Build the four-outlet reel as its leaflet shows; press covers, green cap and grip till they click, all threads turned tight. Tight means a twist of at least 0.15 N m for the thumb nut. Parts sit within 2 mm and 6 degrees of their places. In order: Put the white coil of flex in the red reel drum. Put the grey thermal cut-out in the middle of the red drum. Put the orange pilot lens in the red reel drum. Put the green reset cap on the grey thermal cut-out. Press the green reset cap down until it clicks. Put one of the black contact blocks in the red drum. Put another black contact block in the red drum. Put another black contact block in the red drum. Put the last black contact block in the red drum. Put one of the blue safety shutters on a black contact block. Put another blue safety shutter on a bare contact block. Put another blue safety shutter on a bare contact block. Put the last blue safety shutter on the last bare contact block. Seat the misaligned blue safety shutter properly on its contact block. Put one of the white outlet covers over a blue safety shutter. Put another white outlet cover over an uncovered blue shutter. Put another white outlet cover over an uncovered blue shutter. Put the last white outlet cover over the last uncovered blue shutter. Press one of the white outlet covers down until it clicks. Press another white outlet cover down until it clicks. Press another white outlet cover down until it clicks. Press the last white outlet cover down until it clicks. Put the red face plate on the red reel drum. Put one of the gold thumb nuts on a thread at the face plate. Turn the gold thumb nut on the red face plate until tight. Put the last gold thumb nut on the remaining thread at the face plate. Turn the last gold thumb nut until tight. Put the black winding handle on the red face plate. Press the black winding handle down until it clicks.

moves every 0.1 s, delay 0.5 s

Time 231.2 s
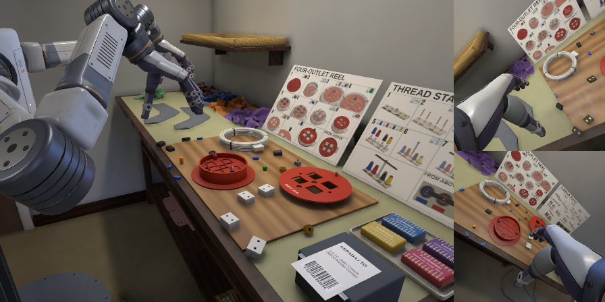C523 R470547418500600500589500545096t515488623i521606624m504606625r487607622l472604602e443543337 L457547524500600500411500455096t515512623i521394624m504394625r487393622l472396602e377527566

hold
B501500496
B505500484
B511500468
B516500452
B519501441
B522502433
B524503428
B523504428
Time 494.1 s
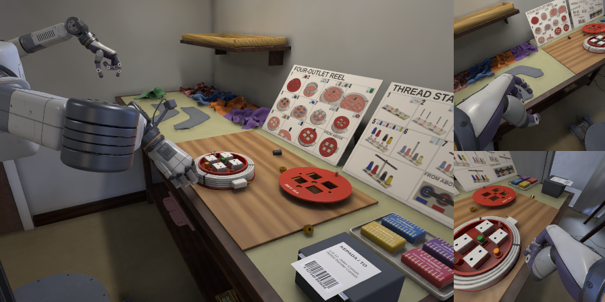C523 R479597429534587537567505426000t521544580i517548624m506544574r490540566l478538559e456538351 L382550567510593464405498469027t515486624i521423625m506466576r491468567l480466561e277531563

R500488500
hold
hold
hold
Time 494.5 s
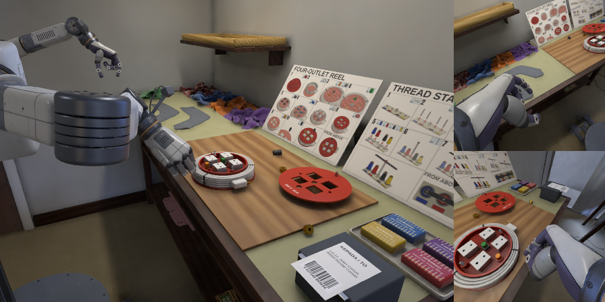C523 R479587429534587537567505426000t521544580i517548624m506544574r490540566l478538559e455533350 L382550567510593464405498469027t515486624i521423625m506466576r491468567l480466561e277530563

hold
Rt500501502i499503501
Rt499498518i498517504
Rt497481538i497538504
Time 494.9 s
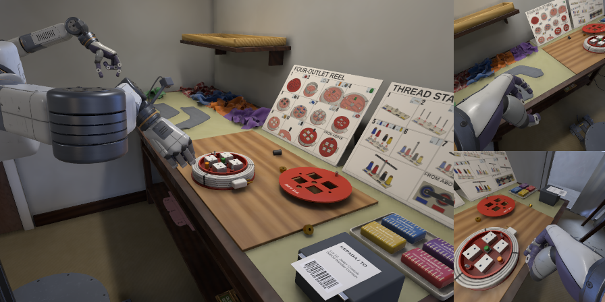C523 R479584429534587537567505426000t521544580i517548624m506544574r490540566l478538559e455533349 L382550567510593464405498469027t515486624i521423625m506466576r491468567l480466561e277530563

Rt495458541i498549499
Rt496448525i500541495l501501500
Ri501524495
Rt499480498
Rt499492498
hold
Rt500498500
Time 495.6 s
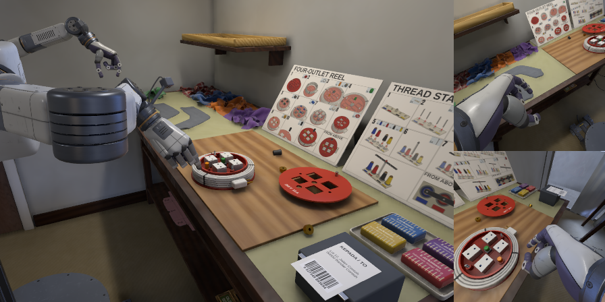C523 R479584429534587537567505426033t517519622i514590628m506544574r490540566l478538559e455533349 L382550567510593464405498469027t515486624i521423625m506466576r491468567l480466561e277530563

Rt500503501i500496501
R506501500499499500500t500516501i499483499
R514503500498497501500t500517500i500483498
R528504500495495503500t500514497i500486493
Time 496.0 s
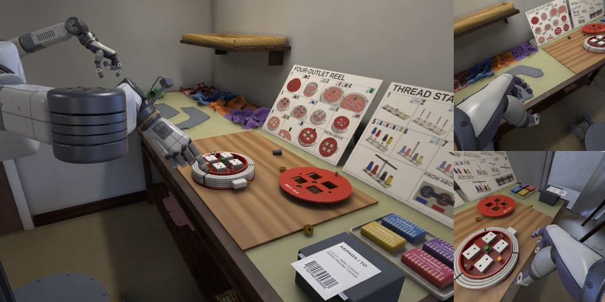C523 R479584429534587537567505426072t515488623i515606624m506544574r490540566l478539559e455533349 L382550567510593464405498469027t515486624i521423625m506466576r491468567l480466561e277530563

R541502500493492504500t500510491i501487484
R552500500492491504500t501511484i501489486e500494500
R557499500491490504500t501509486i500497492e503492505
R559499501491490504500t500504492i500498498
R560498501490490504500t499500500i500501500
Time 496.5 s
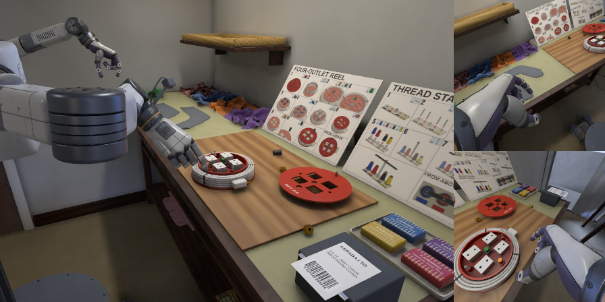C523 R482584429532588536569504428048t515503624i515589623m506544574r490540566l478539559e454533349 L382550567510593464405498469027t515486624i521423625m506466576r491468567l480466561e277530563

R560499501490490504500t500502501i501496498m500500499r500500499
R560499501490490504500t500500499i500501500m501500500r501500500
R560500501491490504500t501506497i501496498m500500499r500500499l501500499e514494528
R559500502491490504500t500500499i500499500m500500501r500500501l501500500
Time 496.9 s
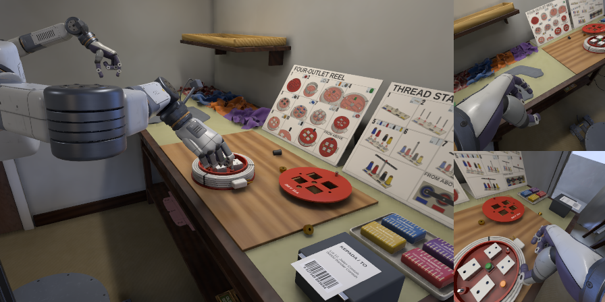C523 R502585428523593529577501436030t516516608i516578609m506544574r490540566l478539559e455531351 L382550567510593464405498469027t515486624i521423625m506466576r491468567l480466561e277531563

R559500502491490504500t500502500i501495499m500500499r500500499l500500499
R558503502490490504500t500499500i500501501m500500501r500500501l500500501
R553508501491491503500t500500499
R546513502492492501500
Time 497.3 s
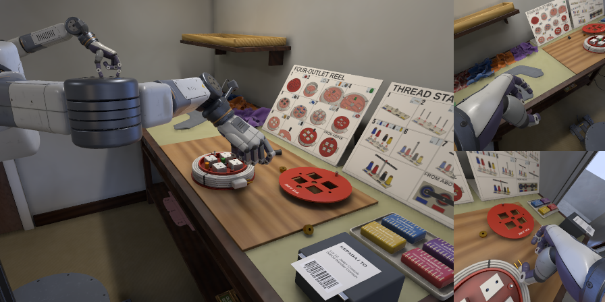C523 R524585428513597519585499447029t516516608i516576608m506544574r490540566l478539559e460529359 L382550567510593464405498469027t515486624i521423625m506466576r491468567l480466561e277530563

R537515501493493500500
R527513502495495500500
R516508501497497500500
R507504501
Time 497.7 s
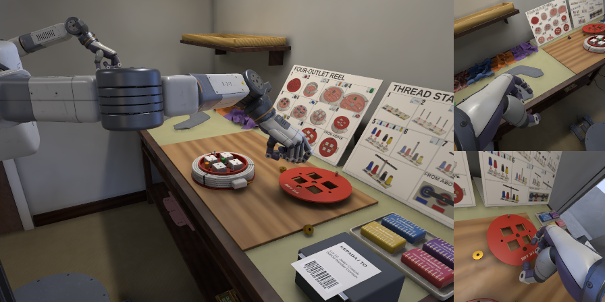C523 R547585428505600508591498459026t516518607i517574607m506544574r490540566l479539559e466529375 L382550567510593464405498469027t515486624i521423625m506466576r491468567l480466561e277530563

hold
hold
hold
hold
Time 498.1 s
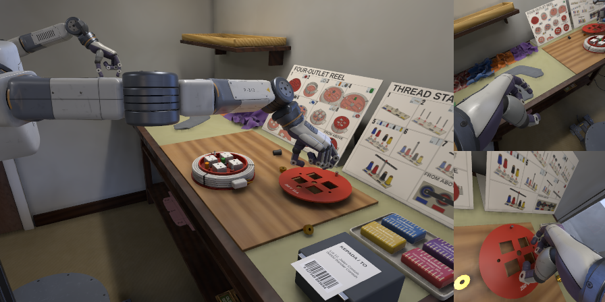C523 R560591428503600500595497467026t516518606i517575608m506544575r490540567l479539560e468533387 L382550567510593464405498469027t515486624i521423625m506466576r491468567l480466561e277530563

R500508501
R500516501e501504502
R499521501e501506503
R500520501
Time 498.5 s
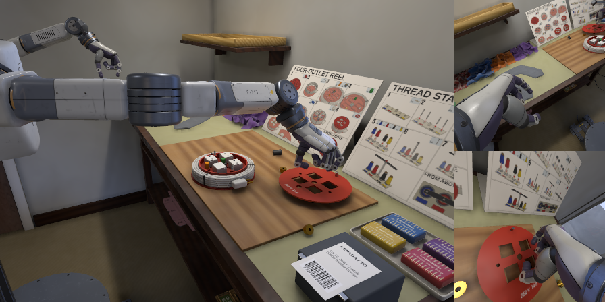C523 R561591428503600499595497468027t516518606i517575608m506544575r490540567l479539560e468533387 L382550567510593464405498469027t515486624i521423625m506466576r491468567l480466561e277530563

R500518500
R500514500
R500508500
hold
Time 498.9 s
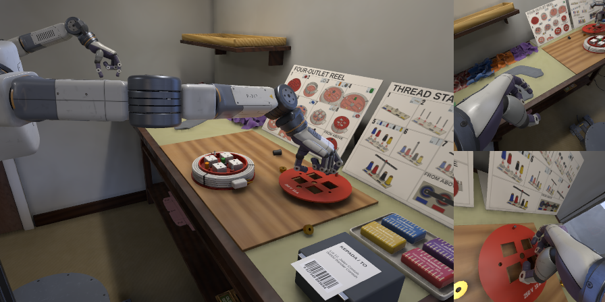C523 R561596428503600499595497468027t516518606i517575608m506544575r490540567l479539560e469535388 L382550567510593464405498469027t515486624i521423625m506466576r491468567l480466561e277530563

R500500500
hold
hold
R500500500t500505500i500495500
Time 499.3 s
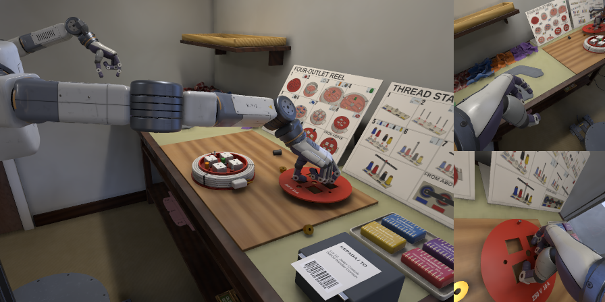C523 R561602428503600499595497468027t516518606i517575608m506544575r490540567l479539560e469538389 L382550567510593464405498469027t515486624i521423625m506466576r491468567l480466561e277530563

hold
Rt501504500i501495500
Rt501502500i501495500
Rt500498499i500498499m500500499r500500499
Rt500501499i500497498m500500498r500500498l500500498
Rm500500497r500500497
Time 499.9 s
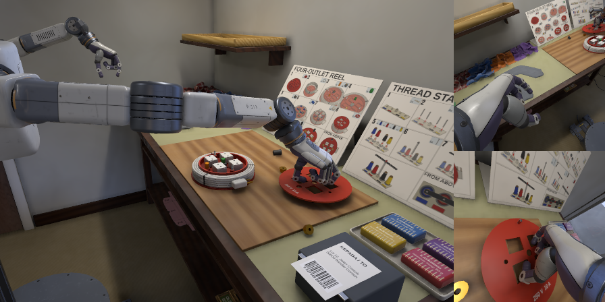C523 R561602428503600499595497468023t516520606i517573608m506544575r490540567l479539560e469538389 L382550567510593464405498469027t515486624i521423625m506466576r491468567l480466561e277530563

Rt500502500i500499500m500500497r500500497l501500497
R500496500t500503499i500496499m500500497r500500497
R500489500m500500497r500500497l501501498
R500479500m500500497r500500497l500500498
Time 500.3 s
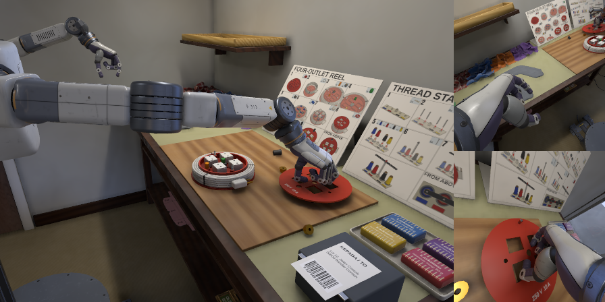C523 R561602428503600499595497468021t517521606i517569608m506544574r490540566l479539560e469538389 L382550567510593464405498469027t515486624i521423625m506466576r491468567l480466561e277530563

R498470500t500502499i501495499m500500497l500500498
R489468503m500500497r500501498l500500498
R476473509t500503499i501494498m500500497r500501498l500501498e497480482
R464483514500499500500t500504498m500500497r500501498l500501498
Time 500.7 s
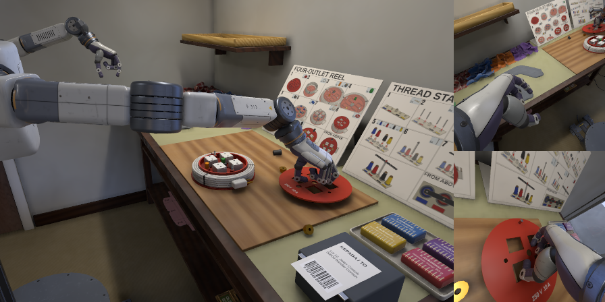C523 R561601428503600499595497468020t517522607i517570608m506544571r490540563l479539557e469537389 L382550567510593464405498469027t515486624i521423625m506466576r491468567l480466561e277530563

R458492515t500505498i501493497r500501498l500501498
R455498515t500506498i501492497m500501498r500501498l500501498
R454500516
R454501517r499501498
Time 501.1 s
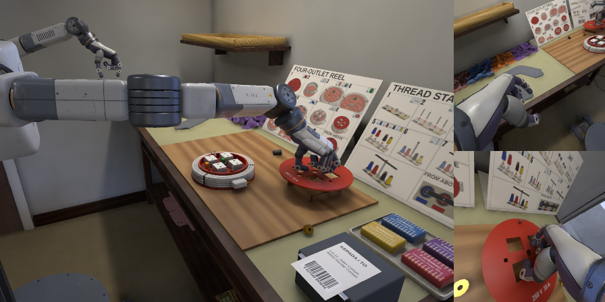C523 R558590429503600499595497468020t517522607i517570608m506544567r490541560l479540554e468531384 L382550567510593464405498469027t515486624i521423625m506466576r491468567l480466561e277530563

R454500518m500500499e498495494
R454500517e498494495
R454500516
R453500517
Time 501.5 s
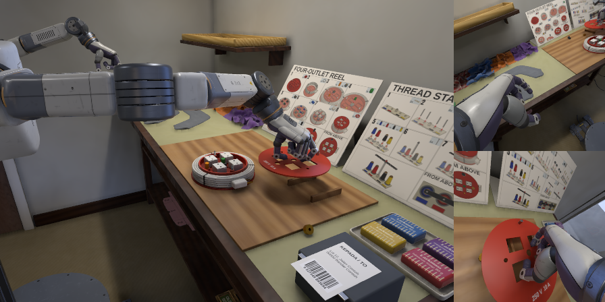C523 R542587435504600499595496469020t517522607i517570608m506544564r490542557l478541552e466528376 L382550567510593464405498469027t515486624i521423625m506466576r491468567l480466561e277530563

R454500517
R456500517
R459502515e502498510
R468505512e502498509
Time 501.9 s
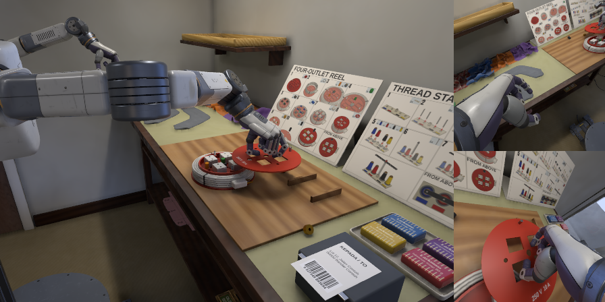C523 R524587442504600499595496469020t517522607i517570608m506545563r490542556l478542551e465526374 L382550568510593464405498469027t515486624i521423625m506466576r491468567l480466561e277530563

R480510507
R491511503
R497508501499499501500
hold
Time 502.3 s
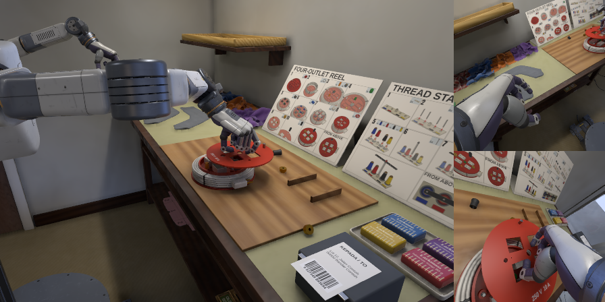C523 R507587448504600499595496469020t517522607i517570608m506545563r490542556l478542551e466526375 L382550567510593464405498469027t515486624i521423625m506466576r491468567l480466561e277530563

hold
hold
hold
R499502500501499499500
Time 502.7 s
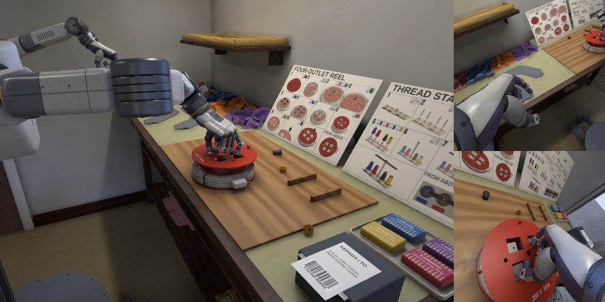C523 R500591451504600499595496469020t517522607i517570608m506545563r490542556l478542551e466527377 L382550567510593464405498469027t515486624i521423625m506466576r491468567l480466561e277530563

R498504500501497498500
R498506500
R499505500
R500506501
R500506501
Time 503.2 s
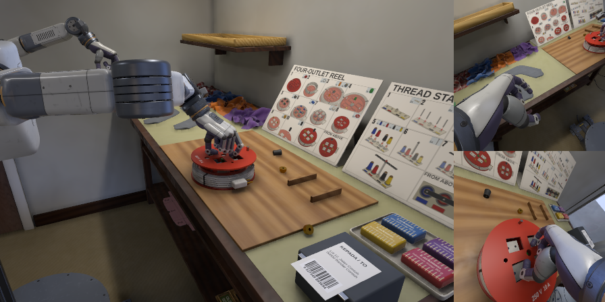C523 R500591451503600498595497470020t517522607i517570608m506545563r490542556l478542551e466527377 L382550567510593464405498469027t515486624i521423625m506466576r491468567l480466561e277530563

hold
hold
Rt499506498i502491496r500501500
hold
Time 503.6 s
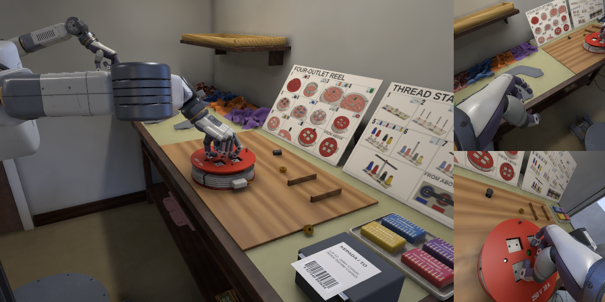C523 R499593451505600499596495472020t517522607i517570608m506545563r490542556l478542551e466528377 L382550567510593464405498469027t515486624i521423625m506466576r491468567l480466561e277530563

hold
Rt500503499i501495498
Rt499500500i499500500r500499500
Rt500498500i500502500
Rt499495500i500505500
Rt498495501i499504500
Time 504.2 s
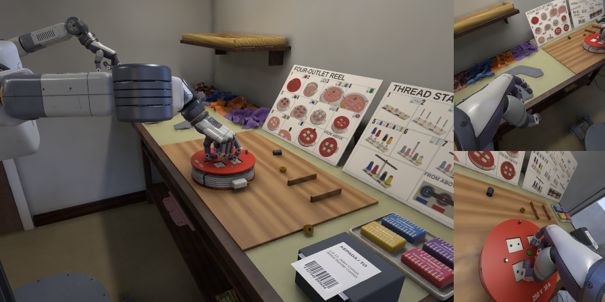C523 R499594451505600499596495472020t517522607i517570608m506545563r490543556l478542551e466529377 L382550567510593464405498469027t515486624i521423625m506466576r491468567l480466561e277530563

Rt499496501
R500501500t500497501
hold
R500497500
R500489500t500497501
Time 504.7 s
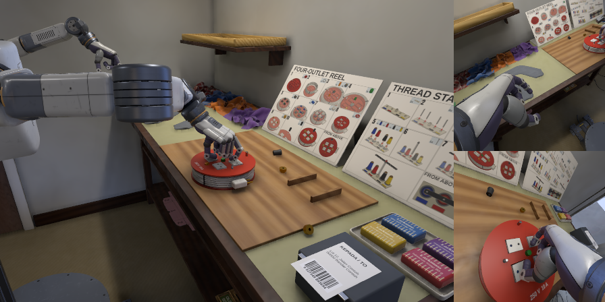C523 R499594451505600499596495472025t516520606i517574608m506545563r490542556l478542551e466529377 L382550567510593464405498469027t515486624i521423625m506466576r491468567l480466561e277530563

R500481500t500499500i500501500m500500501r500500501l500500501
R500477500t500501499i500501499m500499505r500499502
R500481500t500502499m500498507r500499506l501498505e498489497
R500490500m500498508r500499504l500499503
Rm500500506l501497504
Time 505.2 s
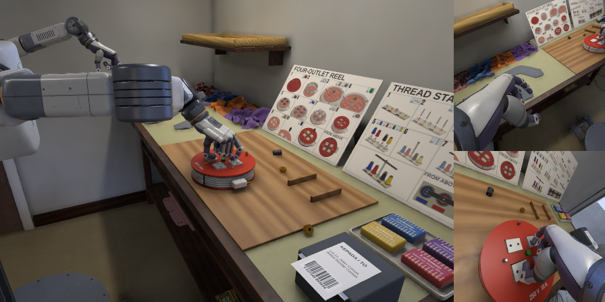C523 R499593451505600499596495472028t516517607i516574608m506545563r490542556l478542551e466528377 L382550567510593464405498469027t515486624i521423625m506466576r491468567l480466561e277530563

Rm500501504r500500502l501498503
Rl501499503
Rm500500502r500500502
Rm500500501r500500502
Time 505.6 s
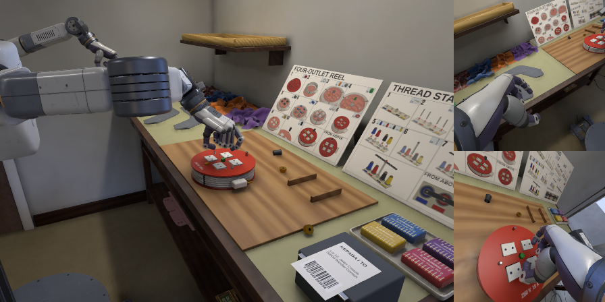C523 R499586451505600499596495472026t516518606i516575608m506543570r490541561l478540555e466525376 L382550567510593464405498469027t515486624i521423625m506466576r491468567l480466561e277531563

Rr500500502l500500501
Rr500500502
hold
Rt501499504i500503506m500500504l500501501
Rt502491513i501512515m499504522
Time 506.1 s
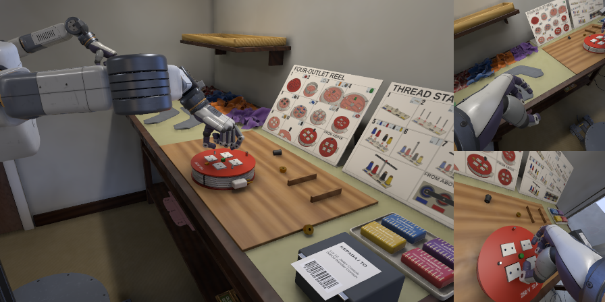C523 R499586451505600499596495472026t516519606i516575608m506543574r490541564l479539559e466525376 L382550567510593464405498469027t515486624i521423625m506466576r491468567l480466561e277531563

Rt501480517i503523517m499525543
Rt498473512i505524510m500549544
Rt498478504i505513502m501558528
Ri505507499m501538509
Rm501520501
hold
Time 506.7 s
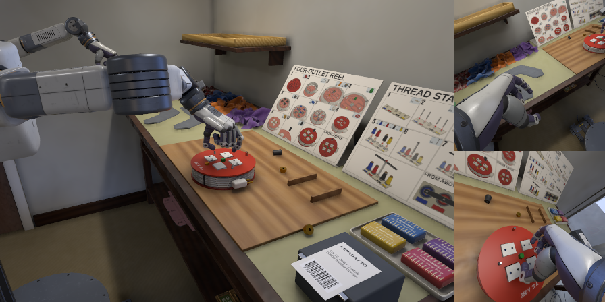C523 R499586451505600499596495472043t518510619i517589623m505547597r490541566l478539560e466525376 L382550567510593464405498469027t515486624i521423625m506466576r491468567l480466561e277531563

hold
hold
R505496500500498500500t499515501i500491501m500491499
R511493501500494500500t499517501i500488501m500488499
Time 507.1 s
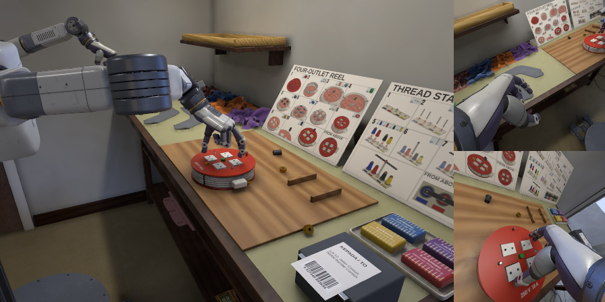C523 R499586451505600499596495472096t516488623i523606624m506603625r490541566l478539560e466525376 L382550567510593464405498469027t515486624i521423625m506466576r491468567l480466561e277531563

R518493501500488500500t500516501i500487501m500488500
R523497501500483501500t500513500i500489500m500487500
R527500500500480501500t500515500i500489500m500487500
R529501501500479501500t500515500i500490500m500488500
R530500501500479500500t500512500i500489500m500488500
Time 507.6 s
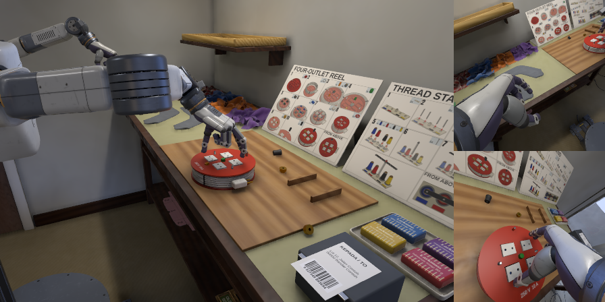C523 R500585451505600499596495474091t515495624i523600626m506601625r490541566l478539560e465524375 L382550567510593464405498469027t515486624i521423625m506466576r491468567l480466561e277531563

R530500501500479500500i500489500m500488500e498501493
R530500501500479500500t500501500i500489500m500490500e498499494
R530500501500479501500t500501500i500494500m500495500
R531500501500479501500i500499500m500499500
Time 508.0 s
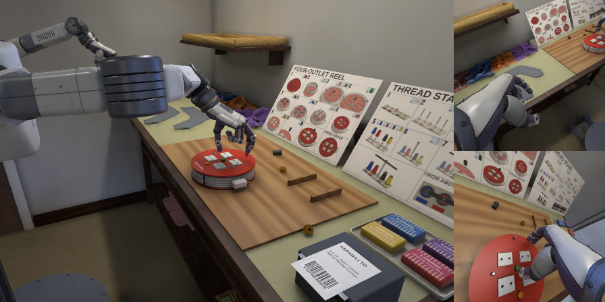C523 R509584451504600500600496496056t515514624i523585626m506585625r490541566l478539560e464525370 L382550567510593464405498469027t515486624i521423625m506466576r491468567l480466561e277531563

R531500502500479500500t500506499i500498499m500498499r500500499l501500499
R530501502500479500500t500501500i500497500m500499500r500499500l501500500
R529501501500479500500t501505499i500495499m500497499r500500499l500500499
R529504501500479500500t500501500i500499500m500500501r500500501
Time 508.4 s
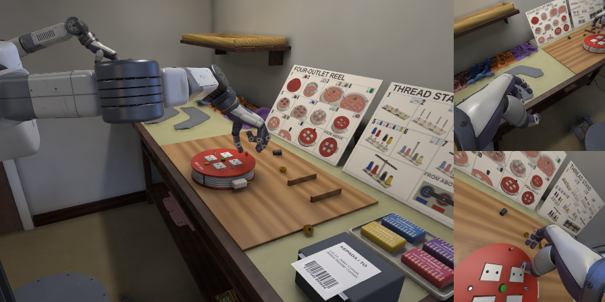C523 R521584452503600500597497524035t515522624i523572626m506571625r490541566l478539560e464526369 L382550567510593464405498469027t515486624i521423625m506466576r491468567l480466561e277530563

R530507502500479500500t500499500i500501500l500499500
R530512501499479500500l500500501
R529515501499479500500
R526516501499481500500
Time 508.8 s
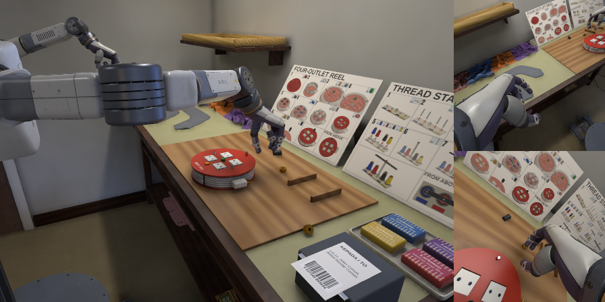C523 R533584453501600501586499550030t515525624i523569625m506570625r490540565l479539559e465528372 L382550567510593464405498469027t515486624i521423625m506466576r491468567l480466561e277530563

R521513501500484500500
R512508501500490500500
hold
R501500499
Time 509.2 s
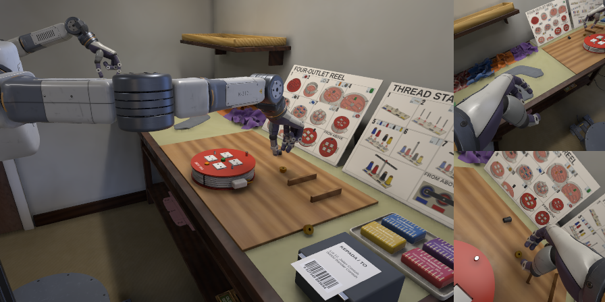C523 R544587453500600500569500572030t515525624i523569625m506570625r490541566l478539560e468535382 L382550567510593464405498469027t515486624i521423625m506466576r491468567l480466561e277530563

hold
hold
hold
R494505501
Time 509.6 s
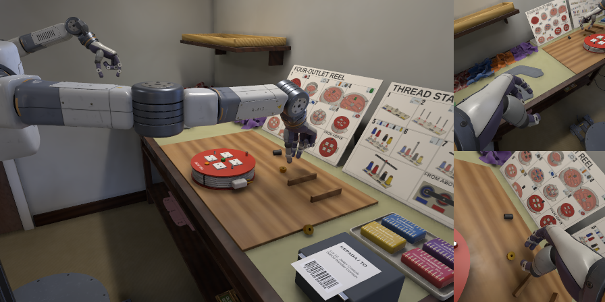C523 R551592454499600501555500584030t515524624i523569625m506570625r490541566l478539560e469539393 L383550568510593464405498469027t515486624i521423625m506466576r491468567l480466561e277530563

R487510502
R482515502
R484517502500500499500
R489517502e499502489
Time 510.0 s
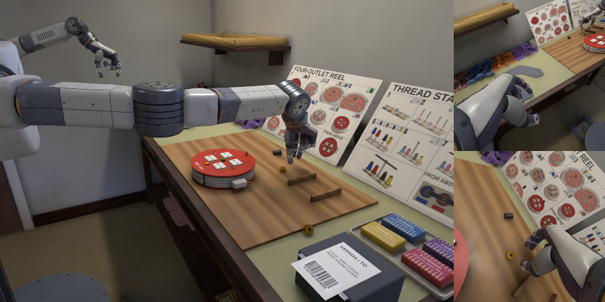C523 R551592453499600500555500584030t515524624i523569625m506570625r490541566l478539560e469539393 L382550567510593464405498469027t515486624i521423625m506466576r491468567l480466561e277530563

R495516501
R499510500
hold
hold
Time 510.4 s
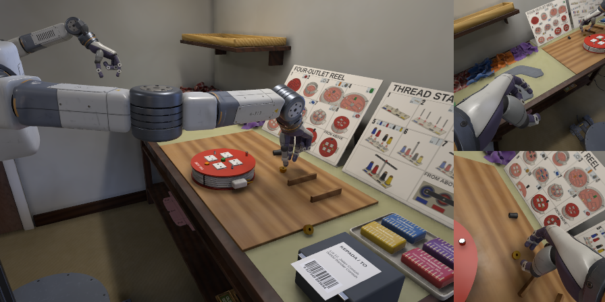C523 R546596454500600500555500584030t515524624i523569625m506570625r490541566l478539560e468541386 L382550567510593464405498469027t515486624i521423625m506466576r491468567l480466561e277530563

hold
Rt500504500i500495500m500495500
hold
Ri500495500m500494500
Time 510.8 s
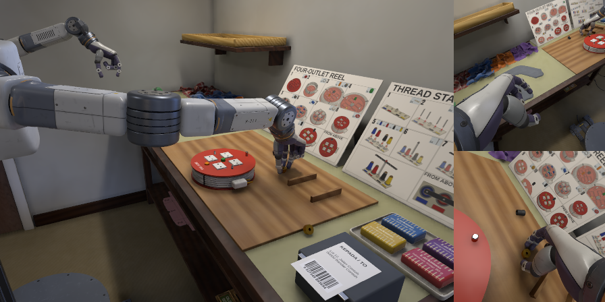C523 R544601454500600500555500584031t515524624i523569625m506570625r490541566l478539560e468542385 L382550567510593464405498469027t515486624i521423625m506466576r491468567l480466561e277530563

Rt500503501i500495500m500494500
Rt500503501i500495500m500494500
Rt500504500i500495500m500494500
Ri500495500m500497500
Rt500505499i500499500m500498499l501500499
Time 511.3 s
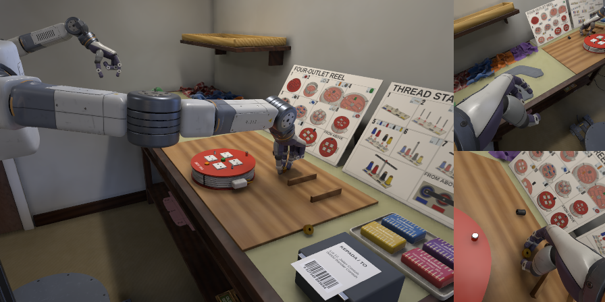C523 R544601454500600500555500584023t515527624i523565625m506566626r490541566l478539560e468542385 L382550567510593464405498469027t515486624i521423625m506466576r491468567l480466561e277530563

Rt501509498i499497499m500497498r500500498l501500498
Rt501513496i499496498m500495497r500500497l501500497
R500499500t501512497
R500492500t501512497i499494498m499493498r500500497l501500497
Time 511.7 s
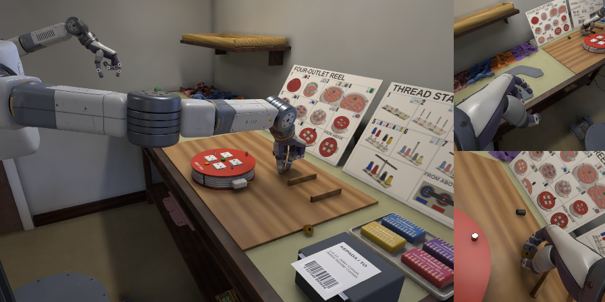C523 R544601454500600500555500584016t515529625i524561626m506560626r490541566l478539560e468542385 L382550567510593464405498469027t515486624i521423625m506466576r491468567l480466561e277530563

R500482500r500500497
R500469500l500500498
R498461499m500494497r500500497l500500498
R491462497500495501500
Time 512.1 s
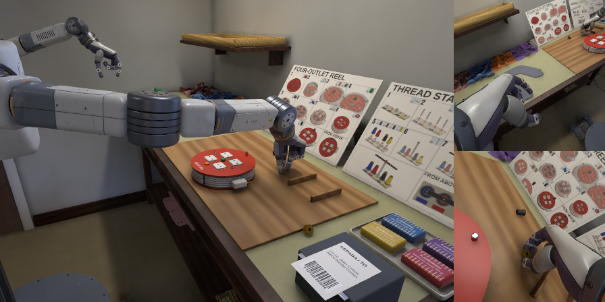C523 R544601454500600500555500584014t515531624i524561626m507560626r490541564l479539558e468542385 L382550567510593464405498469027t515486624i521423625m506466576r491468567l480466561e277530563

R482471492500490501500r500501497l500501498
R474484489500484500500
R469493487500482500500e493497472 Le500501500
R466499486500480500500m500495498r500501498l500501498e493499473
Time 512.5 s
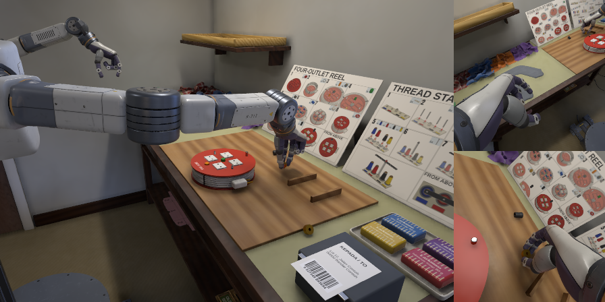C523 R544593454500600500555500584014t515531625i524560625m506559626r490540561l479539555e468537383 L382550567510593464405498469027t515486624i521423625m506466576r491468567l480466561e277530563

R465500486500480501500
R466500485500480501500
R466500485500480501500r499501499l500501499
R466500485500480500500
